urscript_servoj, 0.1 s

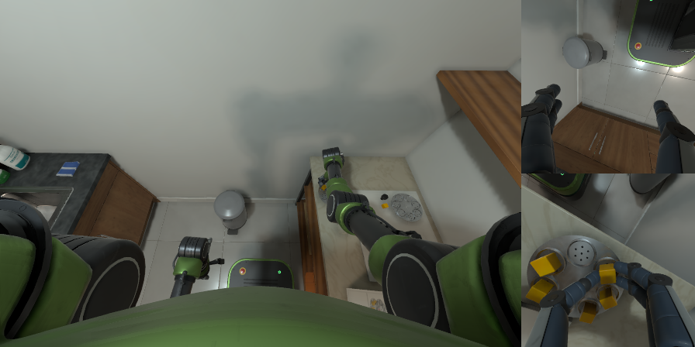R joints 10 30 41 -25 -97 -43, 557 -343 860, 5 4 -100, 81 58 7, 17, tips 0 -18 145, 12 16 147, -12 16 147. L joints -3 -44 125 0 -105 9, 173 231 923, 27 9 -96, -96 -6 -28, 126, tips 0 75 145, 12 -74 147, -12 -74 147. Torso joints 802. Base. Camera 99 1 1791, 50 1 -87, 3 -100 0
servoj([0.1720, 0.5195, 0.7102, -0.4349, -1.6916, -0.7494]) # right
rq_move(220) # right
set_thumb([0.000, -0.018, 0.145]) # right
set_index([0.012, 0.016, 0.147]) # right
set_middle([-0.012, 0.016, 0.147]) # right
servoj([-0.0527, -0.7692, 2.1786, -0.0068, -1.8259, 0.1549]) # left
rq_move(0) # left
set_thumb([0.000, 0.075, 0.145]) # left
set_index([0.012, -0.074, 0.147]) # left
set_middle([-0.012, -0.074, 0.147]) # left
set_torso([0.802])
set_base([0.000, 0.000, 0.0000])

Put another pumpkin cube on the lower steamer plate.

servoj([0.1707, 0.5230, 0.6983, -0.4340, -1.6845, -0.7446]) # right
rq_move(222) # right
set_thumb([0.000, -0.019, 0.145]) # right
set_index([0.012, 0.017, 0.147]) # right
set_middle([-0.012, 0.017, 0.147]) # right
